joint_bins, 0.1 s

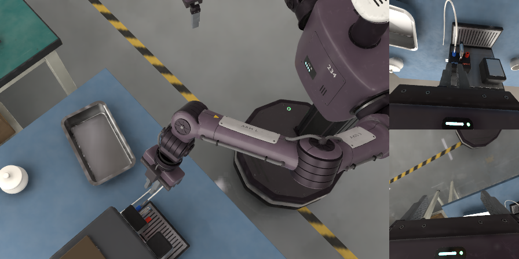R joints -6 146 26 105 -84 56 125, 408 -309 364, 0 0 -100, 0 100 0, 110. L joints 119 8 -121 68 -70 6 170, 679 98 215, 47 17 -86, -35 94 0, 10. Torso joints 646. Base. Camera 675 366 1320, -14 -32 -94, -92 38 1

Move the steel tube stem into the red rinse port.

128 128 128 128 128 128 128 255 125 128 128 128 130 126 129 24 128 128 128 128
